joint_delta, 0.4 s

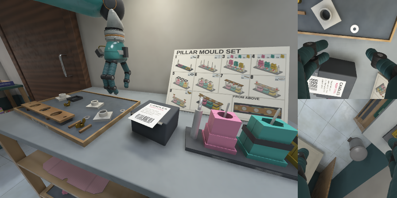R joints 98 99 -54 118 120 -107 -16, 331 -335 317, 0 0 -100, 42 91 0, 126, tips 0 -75 146, 12 74 147, -12 74 147. L joints 85 97 -77 117 -81 79 57, 388 377 124, 0 1 -100, 95 31 0, 62, tips 0 40 146, 12 -39 147, -12 -39 147. Torso joints 472. Base. Head 40 22. Camera 179 60 221, 71 60 -37, 64 -76 0

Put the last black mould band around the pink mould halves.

R500499500500500499500500 L415611480420529433282501t500499500m500501500 B500500500
